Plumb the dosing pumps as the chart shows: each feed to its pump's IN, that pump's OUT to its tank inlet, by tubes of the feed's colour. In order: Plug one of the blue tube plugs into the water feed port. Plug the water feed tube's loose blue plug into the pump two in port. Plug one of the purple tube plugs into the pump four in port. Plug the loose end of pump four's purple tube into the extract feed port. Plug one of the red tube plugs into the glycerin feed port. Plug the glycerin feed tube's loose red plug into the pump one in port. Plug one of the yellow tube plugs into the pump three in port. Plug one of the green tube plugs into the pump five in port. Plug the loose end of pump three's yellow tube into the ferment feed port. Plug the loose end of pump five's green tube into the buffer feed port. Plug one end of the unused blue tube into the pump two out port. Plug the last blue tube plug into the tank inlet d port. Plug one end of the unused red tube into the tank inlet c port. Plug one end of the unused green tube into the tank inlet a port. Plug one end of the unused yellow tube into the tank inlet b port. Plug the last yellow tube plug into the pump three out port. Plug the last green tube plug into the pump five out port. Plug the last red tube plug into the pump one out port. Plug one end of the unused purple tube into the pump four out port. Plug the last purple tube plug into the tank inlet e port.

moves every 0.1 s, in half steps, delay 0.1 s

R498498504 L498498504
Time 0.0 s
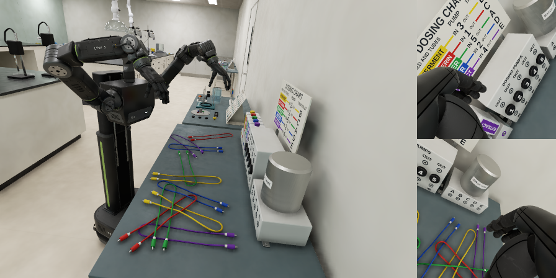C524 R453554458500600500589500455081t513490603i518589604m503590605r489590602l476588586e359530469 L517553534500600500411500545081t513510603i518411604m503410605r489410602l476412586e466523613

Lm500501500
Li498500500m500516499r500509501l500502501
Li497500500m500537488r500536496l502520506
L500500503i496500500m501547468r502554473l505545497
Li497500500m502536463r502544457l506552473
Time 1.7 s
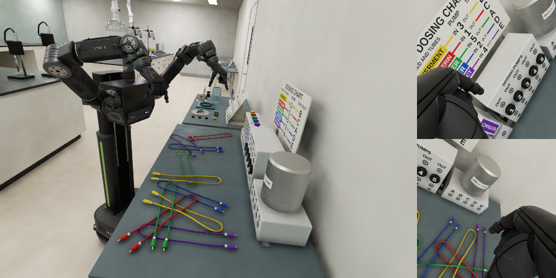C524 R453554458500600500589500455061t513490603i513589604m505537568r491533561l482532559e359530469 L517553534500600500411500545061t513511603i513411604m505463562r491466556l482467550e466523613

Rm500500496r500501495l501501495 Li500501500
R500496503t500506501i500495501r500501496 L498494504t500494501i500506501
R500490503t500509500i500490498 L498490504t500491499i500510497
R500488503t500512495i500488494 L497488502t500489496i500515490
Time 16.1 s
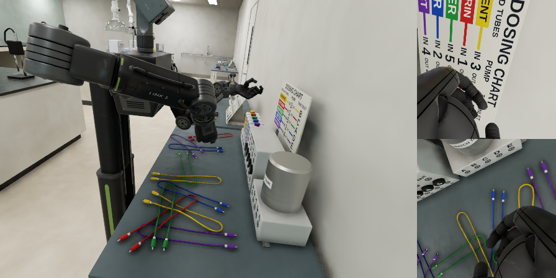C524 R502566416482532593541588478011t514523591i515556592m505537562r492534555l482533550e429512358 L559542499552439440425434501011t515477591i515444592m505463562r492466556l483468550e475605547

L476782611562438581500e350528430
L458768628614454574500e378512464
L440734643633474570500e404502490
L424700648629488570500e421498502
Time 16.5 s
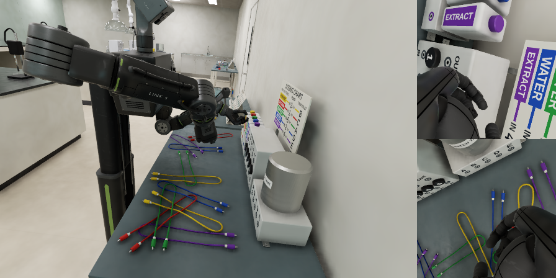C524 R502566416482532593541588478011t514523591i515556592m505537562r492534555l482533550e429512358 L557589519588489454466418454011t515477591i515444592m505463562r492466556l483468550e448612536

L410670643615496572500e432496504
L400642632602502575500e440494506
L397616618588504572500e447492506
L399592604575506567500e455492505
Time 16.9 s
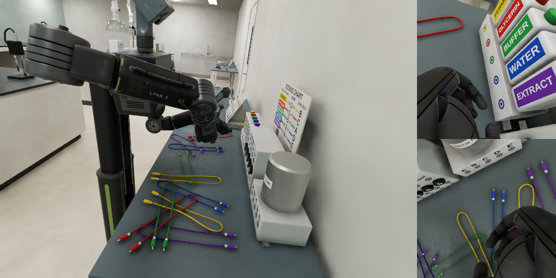C524 R502566416482532593541588478011t514523591i515556592m505537562r492534555l482533550e429513358 L541620544579553470494458409011t515477591i515444592m505463562r492466556l483468550e434611538

L408572588560504560500e461492503
L420554574547504552500e470492502
L436538558535504542500e477494502
L451526542525502531500e484496502
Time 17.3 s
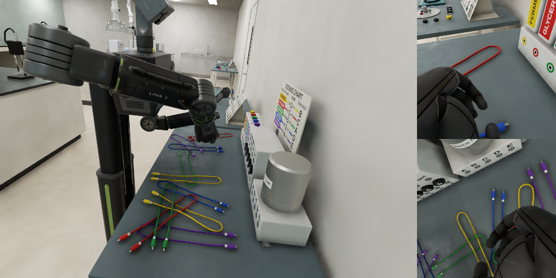C524 R502566416482532593541588478011t514523591i515556592m505537562r492534555l482533550e429512358 L525633559555583492500491400011t515477591i515444592m505463562r492466556l483468550e427610539

L470514524516502518500e491498501
L485506513
L493502505502500503500
hold
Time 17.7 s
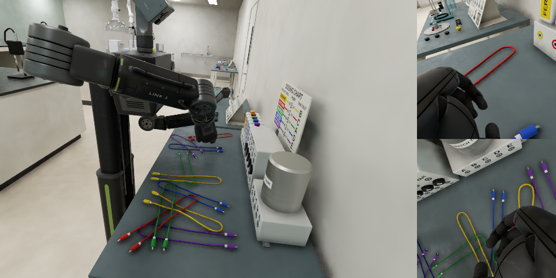C524 R502566416482532593541588478011t514523591i515556592m505537562r492534555l482533550e429512358 L520636564546589500499500400011t515477591i515444592m505463562r492466556l483468550e424609539

hold
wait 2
L501516502
L501534502
L500548500
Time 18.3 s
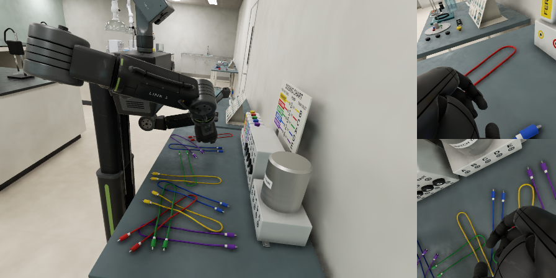C524 R502566416482532593541588478011t514523591i515556592m505537562r492534555l482533550e429512358 L520637564545589500499500400011t515477591i515444592m505463562r492466556l483468550e424609539

L498552501
L498546501
L498534501
L498518501
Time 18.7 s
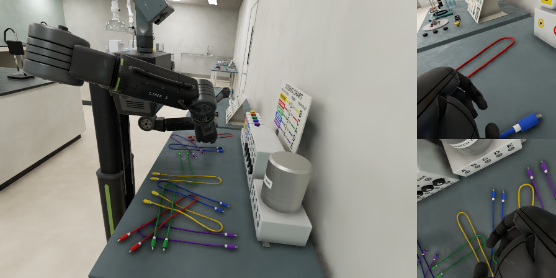C524 R502566416482532593541588478011t514523591i515556592m505537562r492534555l482533550e429512358 L520645564545589500499500400011t515477591i515444592m505463562r492466556l483468550e424609538

hold
hold
hold
L507508503
L517514503500498500500
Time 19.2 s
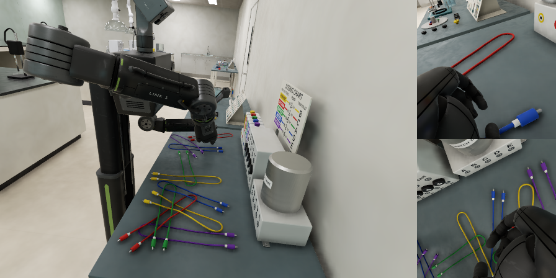C524 R502566416482532593541588478011t514523591i515556592m505537562r492534555l482533550e429512358 L520647563545589500499500400011t515477591i515444592m505463562r492466556l483468550e424609538

L526522501500496500500
L532526500e536508499
L529528499500496500500e534508500
L524528500
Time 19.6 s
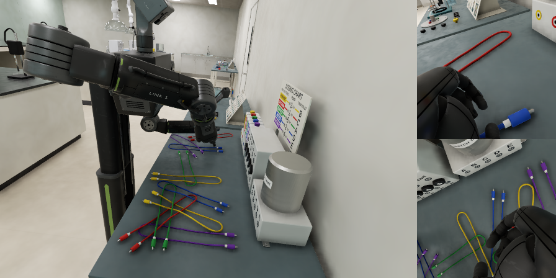C524 R502566416482532593541588478011t514523591i515556592m505537562r492534555l482533550e429512358 L524651563545589501501500400011t515477591i515444592m505463562r492466556l483468550e428610537

L513526501
L506524501t500497500i500502500
L500520503t500496499i500503499r500500499l500500499
L498516501t500498500i500502500r500500499
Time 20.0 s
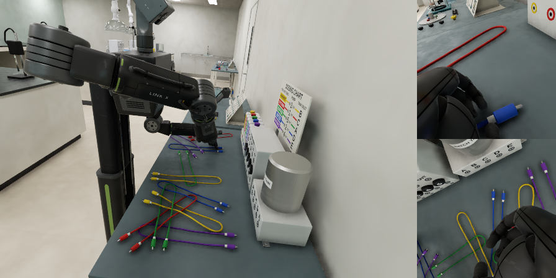C524 R502566416482532593541588478011t514523591i515556592m505537562r492534555l482533550e429513358 L527655563545589501502500400010t515477591i515445592m505463562r492466556l483468550e432611537

Lt500497499i500503499
Lt500501500i500500501r500500501
Lt500498499i501503499r500499500
Lt500495498i501506497m500500497r500500498l500500498
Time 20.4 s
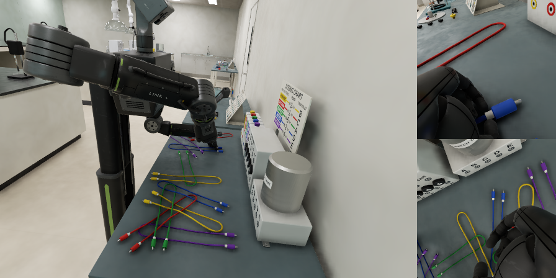C524 R502566416482532593541588478011t514523591i515556592m505537562r492534555l482533550e429513358 L527657563545589501502500400005t515473590i515447591m505463562r492466555l482468550e432611537

L498502504t500493497i501508496
Lt501493497i501507497r500500498l501500498
Lt501493497i501506498m500500497r500500498l501499498
Lt500497500i500503500r500500498
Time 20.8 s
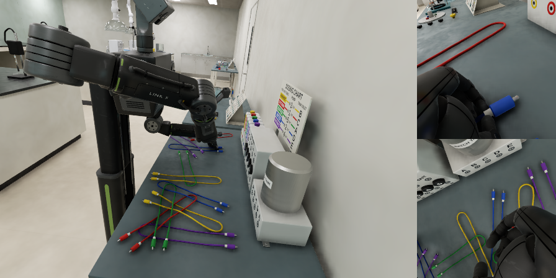C524 R502566416482532593541588478011t514523591i515556592m505537562r492534555l482533550e429513358 L527657563545589501502500400000t515469588i516453588m505463559r492466553l482467548e432611537

L498500501t500499501i500501501m500500497r500500498l500500498
L498496501t500498500i500502500m500500498r500500498l500500498
L498490501i500503500m500500498r500500498
L498478501t501497499m500500498r500500498l500500498
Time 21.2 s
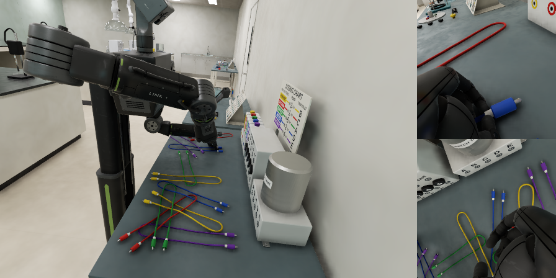C524 R502566416482532593541588478011t514523591i515556592m505537562r492534555l482533550e429513358 L527657563545589501502500400000t515468589i516453590m505463556r492466551l482467545e432611537

L500466503t501496499i501504499m500500498r500500498l500499498
L500454503r500499498
L498446501m500499498
L498452501i500504498m500499499l500499500e501500504
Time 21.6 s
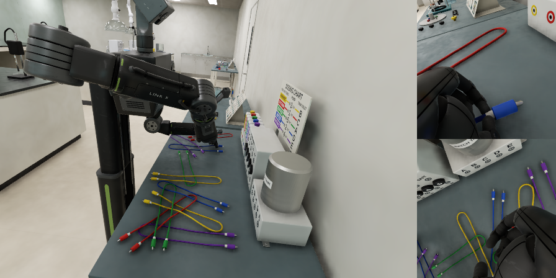C524 R502566416482532593541588478011t514523591i515556592m505537562r492534555l482533550e429513358 L527652563545589501502500400000t515469590i516454591m505463554r492466548l482466543e432611537

L498470501t500495498r499499499
Ll500499500
Lt501495498
Lr500499499
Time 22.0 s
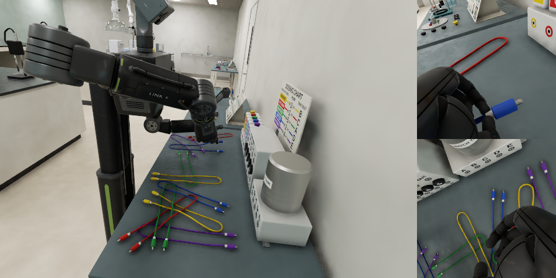C524 R502566416482532593541588478011t514523591i515556592m505537562r492534555l482533550e429513358 L527646563545589501502500400000t514468590i516454591m505462553r491465547l482465543e432611537

hold
hold
hold
hold
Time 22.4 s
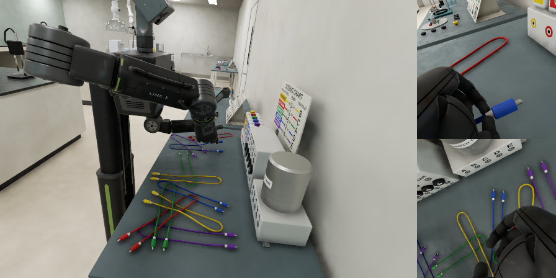C524 R502566416482532593541588478011t514523591i515556592m505537562r492534555l482533550e429513358 L527646563545589501502500400000t514468590i516454591m505462553r491464547l482465543e432611537

L506478505497500500500
L519454509496500501500
L547438518490502503500e562506500
L579440528483504504500e603506473
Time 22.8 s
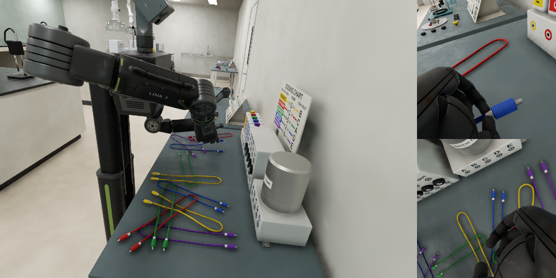C524 R502566416482532593541588478011t514523591i515556592m505537562r492534555l482533550e429513358 L528643564545589500502499400000t514468590i516454591m505462553r491464547l482465543e433611537

L604454539476508507500i501505498e641500453
L611476539471512511500e655488446
L578508520467514512500t501493497i501506497e621482453
L538536502467514512500t501492496i501508496e575484464
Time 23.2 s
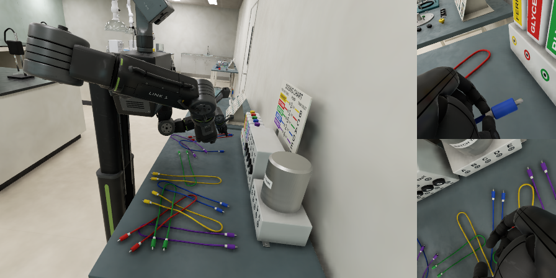C524 R502566416482532593541588478011t514523591i515556592m505537562r492534555l482533550e429512358 L544635569541590487499487401000t514468590i516454591m505462553r491464547l482465543e454612532

L519554489474510509500t502490495i502509495e534492496
L519558489482506506500t502489494i502510494e515498528
L524550493t502488493i502511493e510500542
L522538499e508500536
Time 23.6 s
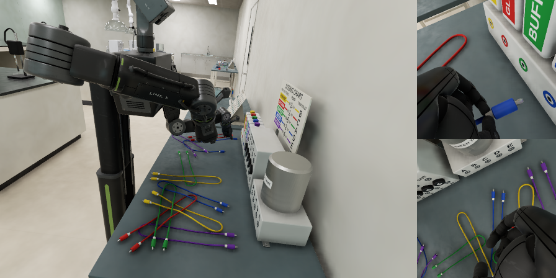C524 R502566416482532593541588478011t514523591i515556592m505537562r492534555l482533550e429512358 L550642567535589470493470405000t514468590i516454591m505462553r491464547l482465543e463610530

L514522500
L506510501t501490495i501509495
Lt501493497i500506497
Lt500495498i500505498
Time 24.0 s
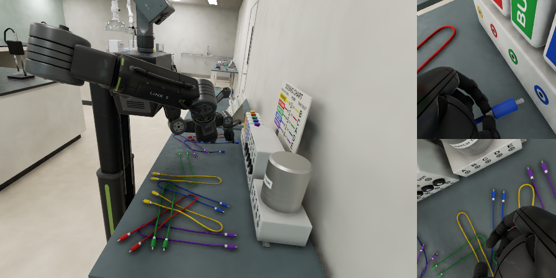C524 R502566416482532593541588478011t514523591i515556592m505537562r492534555l482533550e429512358 L553648567534589468493469405000t515468590i516454591m505462553r491464547l482465543e464610534

Lt501494497
hold
L504500499
L512498496500502500500e510498510
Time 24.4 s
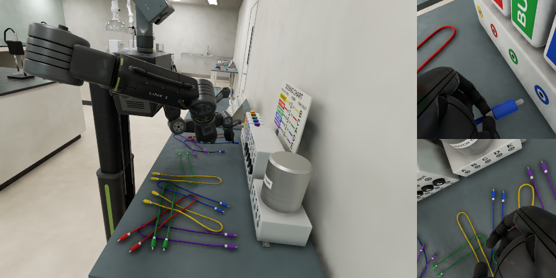C524 R502566416482532593541588478011t514523591i515556592m505537562r492534555l482533550e429512358 L553648567534589468493469405000t514468591i516454592m505462553r491464547l482465543e464610534

L520498493e513496518
L521498495e515496521
L520498498499500498500e514496517
L519498499500498497500e513496511
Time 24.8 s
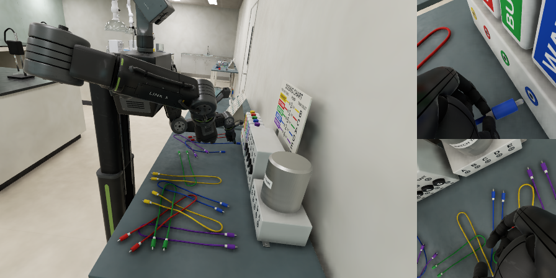C524 R502566416482532593541588478011t514523591i515556592m505537562r492534555l482533550e429512358 L556648566534589468492469405000t514468591i516454592m505462553r491464547l482465543e466609536

L518496497499498496500e512496504
L517496496
L515494497499500496500
Lt501493496i501506496
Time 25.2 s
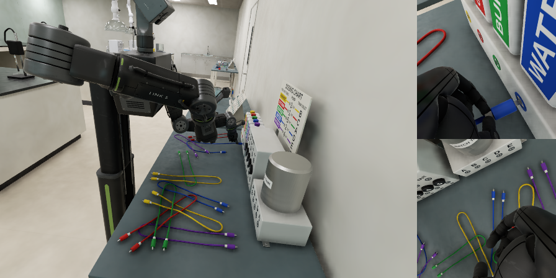C524 R502566416482532593541588478011t514523591i515556592m505537562r492534555l482533550e429512358 L559647565535588468493469405000t514468591i516454592m505462553r491464547l482465543e468609538

Lt502491496i502508496
Lt502490495i502509495
Li502510495
Lt501489494i500511494
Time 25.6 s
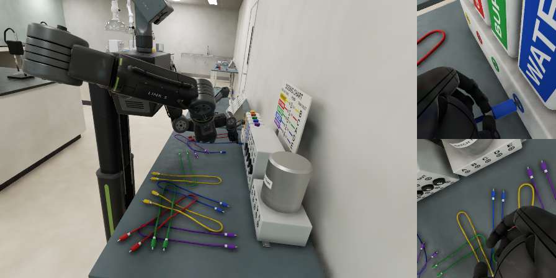C524 R501565416482532593542588478011t514523591i515556592m505537562r492534555l482533550e429513358 L559647565537588468493469405000t515468590i517454591m505462553r491464547l482465543e468608538

Lt502488493
L506500498
L511502495
L515504494
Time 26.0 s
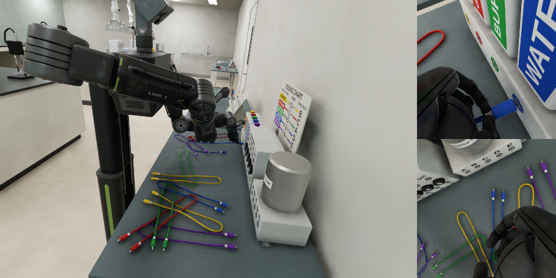C524 R501565416482532593542588478011t514523591i515556592m505537562r492534555l482533550e429513358 L560647565537588468493469405000t515468590i517454591m505462553r491464547l482465543e469608538

L521502492
L525502494
L525502494
L524500495i501511494
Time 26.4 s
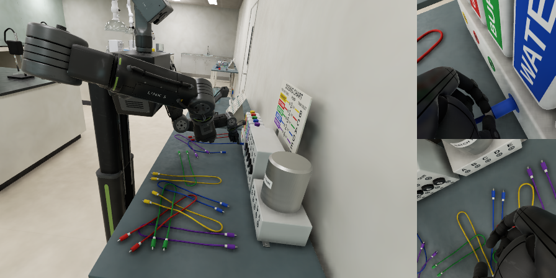C524 R501565416482532593542588478011t514523591i515556592m505537562r492534555l482533550e429512358 L561647565536588469493469405000t515468590i517454591m505462553r491464547l482465543e470608537

hold
hold
hold
L512500499
L506500501
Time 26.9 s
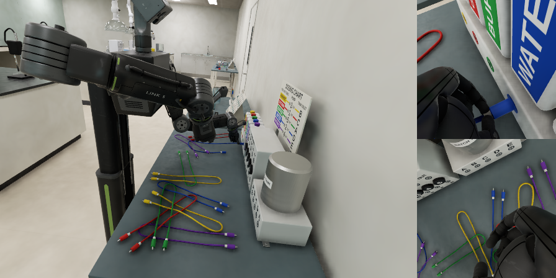C524 R500565416482532593542588478011t514523591i515556592m505537562r492534555l482533550e429513358 L561647564537588469493469405000t514468590i516454591m505462553r491464547l482465543e471608537

L501500502
L498500501
L498498501e489502540
Le485498579
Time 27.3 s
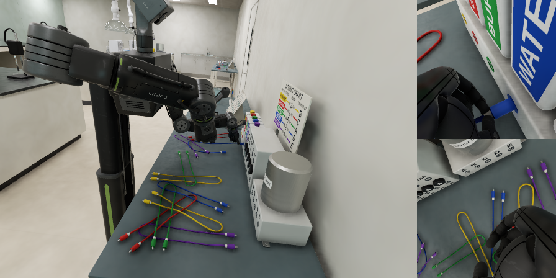C524 R502566416482532593541588478011t514523591i515556592m505537562r492534555l482533550e429513358 L561647565537587468493469405000t514468590i516454591m505462553r491464547l482465543e469608537

Le487490610
Le493480618
Le499468619
L500500500e508458615
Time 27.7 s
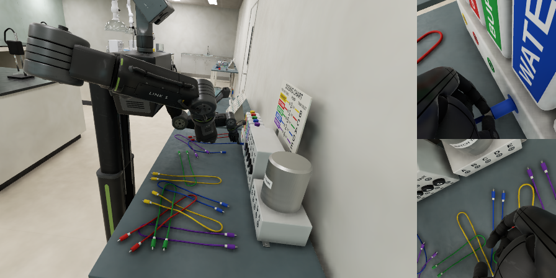C524 R502566416482532593541588478011t514523591i515556592m505537562r492534555l482533550e429513358 L561647565537588469493469405000t514468590i516454591m505462553r491464547l482465543e467607552

Le515448610
Le521442603
Le527436593
Le533430584
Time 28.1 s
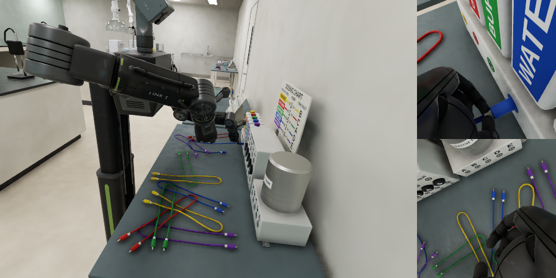C524 R502566416482532593541588478011t514523591i515556592m505537562r492534555l482533550e429512358 L561647565537588469492470405000t514468590i516454591m505462553r491464547l482465543e468600571

Le538426574
L498500501i502511494e537430559
Lt501494496i501506497m500501502r500500501l500500501e529446541
Lt501503499i500496499m500500505r500501503l501502504
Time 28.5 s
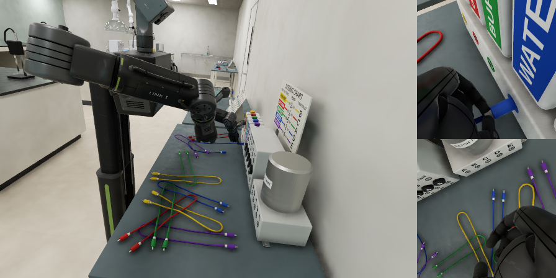C524 R502566416482532593541588478011t514523591i515556592m505537562r492534555l482533550e429512358 L561647565537588469492469405000t514468590i516454591m505462553r491464547l482465543e474588584

L498500501t500509500i498491500m500501508r500502507
Lt500510501i498490501m500501505r500501505l501502505
Lt500508501i499492501m500500503
Lt500503500i500497500m500500502r500500502l500500503
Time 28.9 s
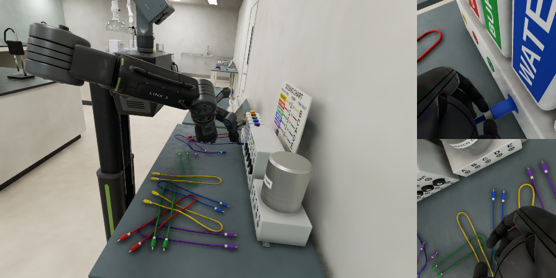C524 R502566416482532593541588478011t514523591i515556592m505537562r492534555l482533550e429512358 L561647565537588469492469405007t514475590i515447591m505463560r492466552l482467547e476584587

Lm500500503
Lt500499500r500500502l500500501
Lm500500501r500500501
L493496500
L477486502
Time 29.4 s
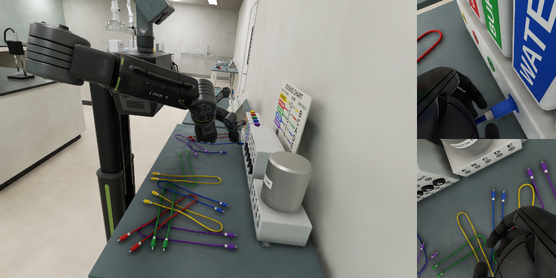C524 R502566416482532593541588478011t514523591i515556592m505537562r492534555l482533550e429512358 L561647565536588468492469405011t514477591i515444591m505463562r492466555l482467550e476584587

L456474504500504500500
L431458507500512500500e456458556
L413446508500522500500e445438571
L404438510500528500500e440420577
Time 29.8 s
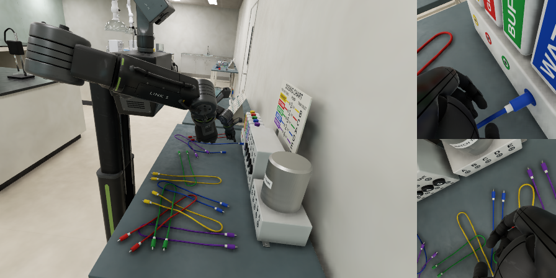C524 R502566416482532593541588478011t514523591i515556592m505537562r492534555l482533550e429512358 L553643565535588467489469406011t514477591i515444591m505463562r492466555l482467550e471581592

L401436509498530501500e437410574
L403434508498528501500
L407436507498524501500
L420444505498518501500
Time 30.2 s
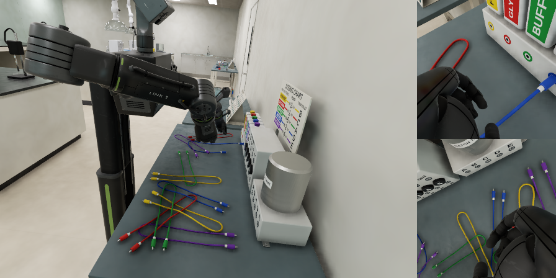C524 R502566416482532593541588478011t514523591i515556592m505537562r492534555l482533550e429512358 L536632567530588462474469409011t514477591i515444591m505463562r492466555l482467550e461567605

L438456502
L462474502
L481488501
hold
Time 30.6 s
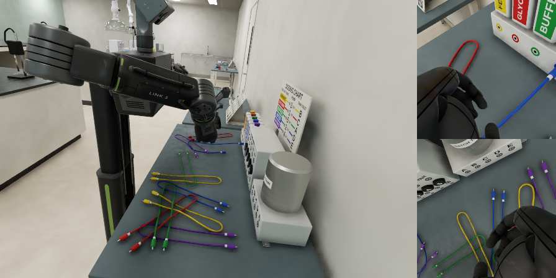C524 R502566416482532593541588478011t514523591i515556592m505537562r492534555l482533550e429513358 L527625567527587460468469410011t514477591i515444591m505463562r492466555l482467550e456551611

hold
hold
B497497500
B491488500
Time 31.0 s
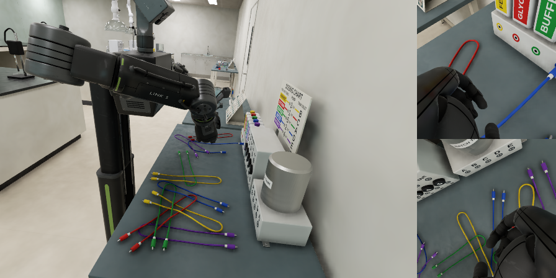C524 R502566416482532593541588478011t514523591i515556592m505537562r492534555l482533550e429513358 L526625567527587460468468411011t514477591i515444591m505463562r492466555l482467550e456550611

B483477500
B476466501
B470458501
B466453500
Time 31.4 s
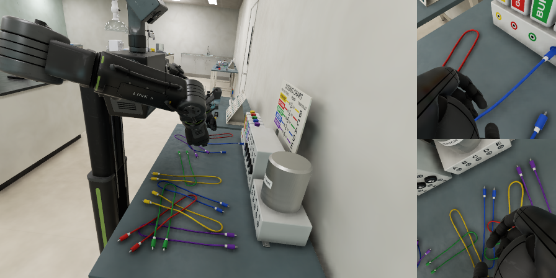C524 R493565407482532593541588478011t514523591i515556592m505537562r492534555l482533550e422512350 L517625557527587459469468411011t514477591i515444591m505463562r492466555l482467550e449549602

B465451500
B466453500
B470458501
B475466501
